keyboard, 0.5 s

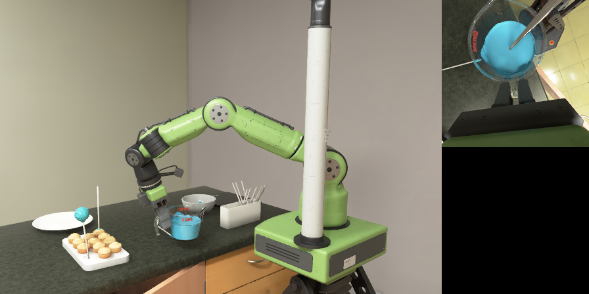R -162 433 1277, 28 95 15, 47 0 -88, 16. Camera 527, 0 16 99, 100 -1 0

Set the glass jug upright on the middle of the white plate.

> a9 r7 w16 q10 x16
